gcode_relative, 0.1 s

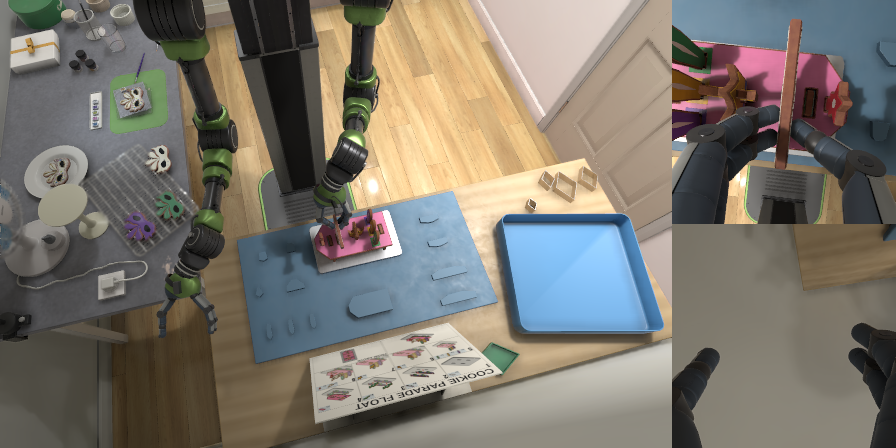R 676 -395 142, 91 -12 -40, 13 99 2, 113, tips 0 -66 145, 12 64 146, -12 64 147. L 469 52 130, 38 6 -92, 3 -100 -5, 6, tips 0 12 145, 12 -11 147, -12 -11 146. Base. Camera 904 -37 1172, -38 8 -92, 23 97 -1

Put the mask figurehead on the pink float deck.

T1 G91 G1 X0.0 Y0.0 Z0.0 A0.0 B0.0 C0.0 S112.5
T2 G91 G1 X-0.5 Y0.0 Z-2.7 A0.0 B0.0 C0.0 S0.0
